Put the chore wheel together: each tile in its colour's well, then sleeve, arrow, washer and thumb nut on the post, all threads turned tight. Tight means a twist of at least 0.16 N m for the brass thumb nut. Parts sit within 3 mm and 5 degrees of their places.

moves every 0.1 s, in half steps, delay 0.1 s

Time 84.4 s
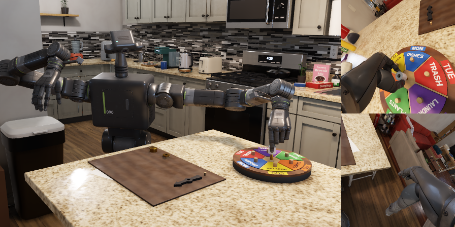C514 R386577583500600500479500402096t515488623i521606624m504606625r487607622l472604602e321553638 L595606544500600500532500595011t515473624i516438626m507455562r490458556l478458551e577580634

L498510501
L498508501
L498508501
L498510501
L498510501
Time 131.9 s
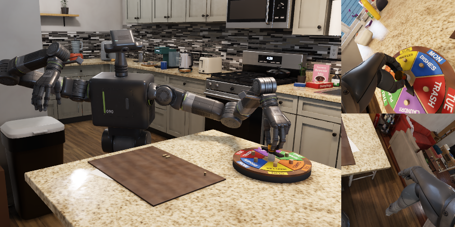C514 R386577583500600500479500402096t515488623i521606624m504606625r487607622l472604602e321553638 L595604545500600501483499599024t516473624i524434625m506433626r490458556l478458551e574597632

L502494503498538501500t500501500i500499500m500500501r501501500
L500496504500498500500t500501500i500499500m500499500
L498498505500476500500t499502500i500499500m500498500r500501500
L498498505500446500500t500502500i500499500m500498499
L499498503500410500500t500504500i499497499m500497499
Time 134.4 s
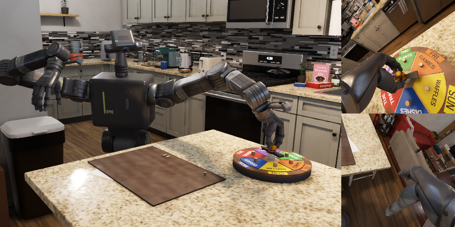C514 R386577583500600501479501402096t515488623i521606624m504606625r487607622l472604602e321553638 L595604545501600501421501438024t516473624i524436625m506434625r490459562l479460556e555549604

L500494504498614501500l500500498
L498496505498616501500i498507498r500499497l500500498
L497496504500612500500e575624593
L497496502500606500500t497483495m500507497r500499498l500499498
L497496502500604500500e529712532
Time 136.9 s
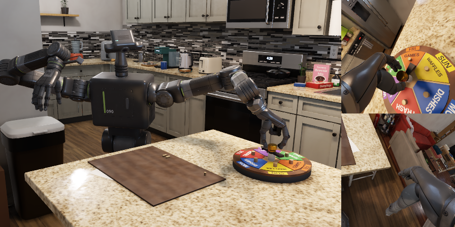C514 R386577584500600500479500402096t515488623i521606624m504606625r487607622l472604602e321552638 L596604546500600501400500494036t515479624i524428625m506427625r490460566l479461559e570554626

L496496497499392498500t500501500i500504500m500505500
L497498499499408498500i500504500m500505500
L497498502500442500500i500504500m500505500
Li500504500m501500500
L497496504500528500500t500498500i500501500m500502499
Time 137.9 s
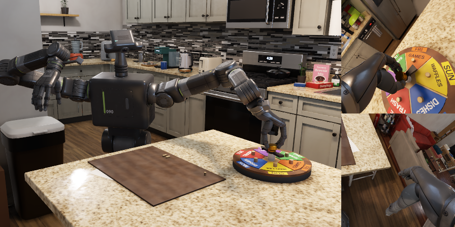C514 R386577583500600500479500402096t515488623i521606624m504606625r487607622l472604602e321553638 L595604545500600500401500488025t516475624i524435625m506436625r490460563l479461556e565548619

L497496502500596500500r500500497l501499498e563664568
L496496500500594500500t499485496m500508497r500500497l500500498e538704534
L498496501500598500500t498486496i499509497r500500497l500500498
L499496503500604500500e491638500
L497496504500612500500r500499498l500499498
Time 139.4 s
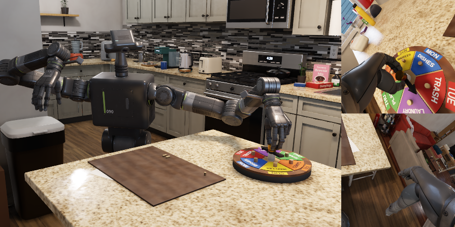C514 R386577583500600500479500402096t515488623i521606624m504606625r487607622l472604602e321553638 L595604545500600501475499597031t515478624i524431626m507431626r491459557l478459552e575595632

L497496499499380498500i499498499m500499499
L497496499499386498500i499500500
L501496502500392500500i500499500m500498500r500500503l500500502e501320493
L503496505498396501500t500501500i500499500r500501503l500500503e474302471
L496496500498398501500i500498500r499499505l500501503e443324436
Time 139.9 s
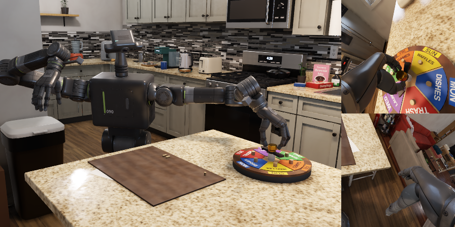C514 R386577583500600500479500402096t515488623i521606624m504606625r487607622l472604602e321553638 L595604546500600501410500543034t515478624i524429625m507429625r491459558l478459553e576575633

L497494499497392499500t500496500i500503500m500505500r499500506l501502506e426372409
L497494499499386498500m500505500r500500505
L496496497499388498500m500505500
L497498499499400498500t500501500i500503500m500505500
L497498499500430500500i500503500m500505500
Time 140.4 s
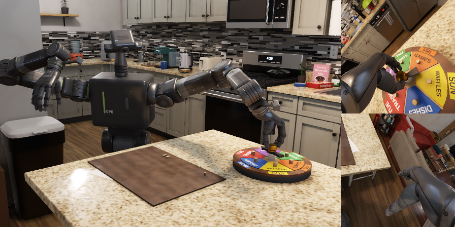C514 R386577583500600500479500402096t515488623i521606624m504606625r487607622l472604602e321553638 L595603545500600500416501446029t515476624i524431625m507433625r490460566l479461560e560548612

L497498502500466500500i500503500m499500500
L497496504498490501500t501500500i500499500m500501499
Lt501493499i499502500m500505498r500500499l500499499
Lt501486498i499505499m500508498r500500497l500500497
Lt501486497i499506498m499508497l501500497
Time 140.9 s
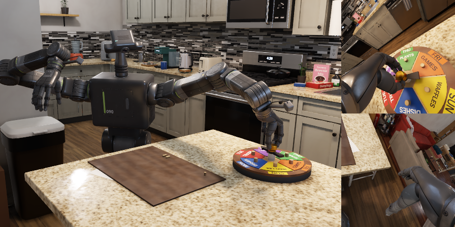C514 R386577583500600500479500402096t515488623i521606624m504606625r487607622l472604602e321553638 L595604545500600500430500428027t515475624i524433625m507434625r490460565l479461559e554550602

Lr500500497l501500497
L497496504t501486497i499508499m500510497r500500497l501499497
L497494504i499508499
Lr500500497l500500498
Lt501485496l500500498
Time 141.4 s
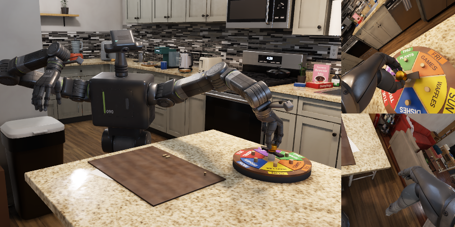C514 R386577583500600500479500402096t515488623i521606624m504606625r487607622l472604602e321553638 L595604545500600500430500428025t515474624i524434626m507435626r490460561l479460555e554550603

Lr500499497l500500498
Lt501484496m499510496l500499498
L497496502500506500500
L497494504500542500500r499499499l500499499
L500494504500582500500
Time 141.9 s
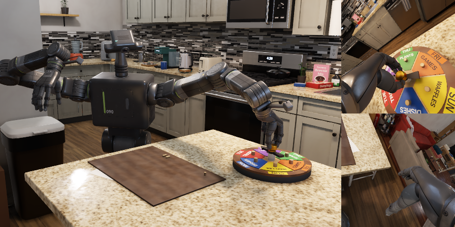C514 R386577583500600500479500402096t515488623i521606624m504606625r487607622l472604602e321553638 L595604545500600500428500431024t516474624i524434626m506435626r491459557l479459552e554550603

L498494505500608500500
L500496504500614500500i499508497r500499499l500499499
L497498504500612500500e576576602
L497498502500606500500e570638584
L497496502500600500500t498484495i499508498
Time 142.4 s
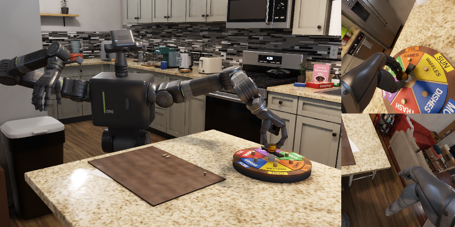C514 R386577583500600500479500402096t515488623i521606624m504606625r487607622l472604602e321553638 L595604545500600501401500514024t517474624i524433625m506436626r490457556l478458551e570554626

L496496500500598500500e519698521
L496496500500598500500
L498496505500604500500
L497496504500614500500
L497496504500622500500
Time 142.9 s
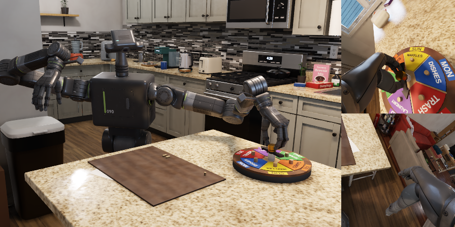C514 R386577583500600500479500402096t515488623i521606624m504606625r487607622l472604602e321553638 L595603545500600500438500578024t515473624i524433625m506434626r490457556l478458551e575593633

L497496504501624502500t500487497i499508498m500510496
L497496504501588502500t500494499i500503500m500505499
L498494505498538501500t501500500i500499500m500499500
L497496506498498501500t501500500i500498500
L497498504501478502500t500501500i500498500m500498500
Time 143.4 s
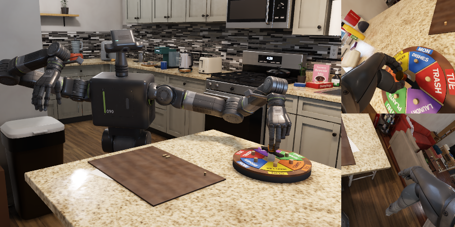C514 R386577583500600500479500402096t515488623i521606624m504606625r487607622l472604602e321553638 L595603545501600500512500599027t514475624i524433626m506433626r490457556l478458551e575591631

L497498504501446502500t500502500i500498500m500498500
L499498503501410502500t500504500i500496500m500497500
L499500503500386500500m500495499r500500503l500502504
L498498501499378498500t501502500r500501504l500501503
L497496499499386498500t501501500m501498499r500502507l501502506
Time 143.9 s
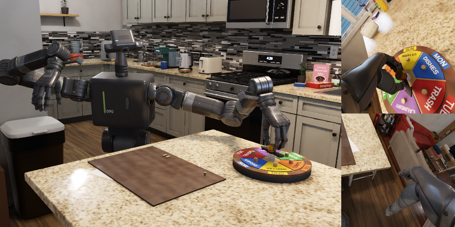C514 R386577583500600500479500402096t515488623i521606624m504606625r487607622l472604602e321553638 L595604546500600501450499586036t514478624i524428626m506427626r490458558l478459553e575596633

L497496499499398498500m501500500l500500503
L502496503500406500500m500501500r500499503l500500503e500320500
L504496507498404501500m500501500r500500502l500500502e472298475
L498496501498400501500r500500502e441324437
L496494497497394499500t500495500i500506500m500506500r500501502l501501502
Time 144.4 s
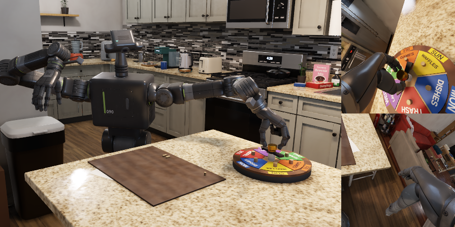C514 R386577584500600500479500402096t515488623i521606624m504606625r487607622l472604602e321553638 L595604546500600501402500518037t515479624i524428626m506427626r490459564l478460558e575564631

L496496497499386498500
L496498497499388498500i500506500m500506500
L497498499500400500500t500501500i500506500m500506500
L497498502500430500500i500501500m500506500
L497496502500466500500t501496499i499503499m500502499
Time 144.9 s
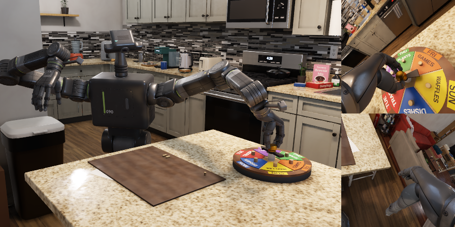C514 R386577583500600500479500402096t515488623i521606624m504606625r487607622l472604602e321552638 L595603545500600501424501435028t514477624i524434626m506434626r490460566l479461559e557548607

L497496504500512500500t501489498i499506498m500505497r500500498l500500498
L498496505500562500500t502483496i498509497m499508496r500500497
L498496505498598501500t501484496i498510497m499509496r500500497l501500497
L498494505498614501500t501483496r500500497
L500496504501616502500i499510497r500500497l501499497
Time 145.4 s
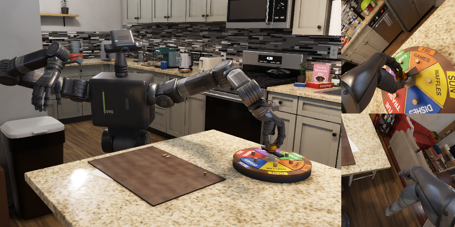C514 R386577583500600501479500402096t515488623i521606624m504606625r487607622l472604602e321553638 L595604545500600500406500465024t516474624i524434625m506435625r490460563l479461557e561548613

L497496504500612500500t499484495r500500497e575604596
L497496502500606500500r500500497l500500498e564670569
L493496499500604500500t497484496m500507498r500499497l500500498e537710537
L496496500499606498500e507692512
L497496502499612498500
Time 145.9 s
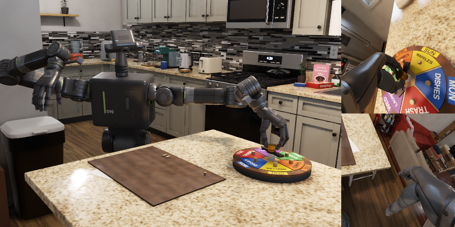C514 R386577583500600500479500402096t515488623i521606624m504606625r487607622l472604602e321553638 L595604545499600501415499553024t515473624i524434626m505434625r490459558l479460553e577576633

L497496504499618498500i498511497m501510496r499499498l500499499
L497496504500622500500
L497496504500624500500
L497496504498600501500t501492498i499506499m500506498
L497496504498554501500t501499500i500501500m499501500r500500501
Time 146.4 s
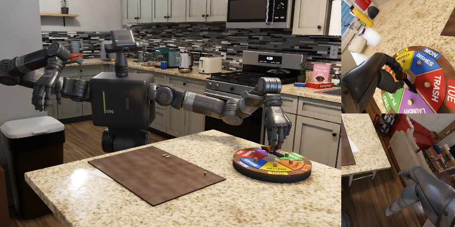C514 R386577583500600500479500402096t515488623i521606624m504606625r487607622l472604602e321553638 L595604545500600501498499600024t513473624i524434625m507434626r490458556l478459552e575594632

L497496504498510501500t501501500i500499500m499499500
L497496504500484500500t500501500i500498500m500498500
L498498501500456500500t500501500i500498500m500498500
L498498501500420500500t500502500i500497500m500498500
L498500501499392498500t501505500i500495499m500495499r500500502l500501502
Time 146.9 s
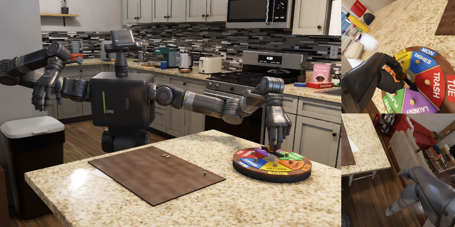C514 R386577583500600500479500402096t515488623i521606624m504606625r487607622l472604602e321553638 L595603545500600501499499600029t513475624i524431626m506431626r490458557l479459552e575593632

L498498501499380498500t502504500i499496499m500496499r500500504l500501503
L497496499499384498500i499498500r500501503
L497494499500394500500r500500502l501502503
L501496502500404500500m501500500r500500502l501502503e503338498
L503498505498406501500r500500502e479310480
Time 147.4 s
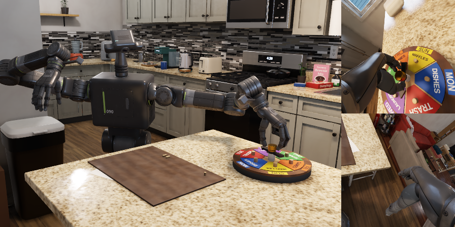C514 R386577583500600500479500402096t515488623i521606624m504606625r487607622l472604602e321553638 L594604545500600501419500559038t515479624i524427625m506426625r490459561l478461555e576585632

L499498503497400499500m500501500r500500502e445312444
L498494501497390499500t500496500i500505500m500504500r500501504l500499502e423354412
L496492497499384498500i500506500m500505500
L495496496499386498500t500496500i500506500m500505500
L496498497499398498500t501501500i500506500m500505500
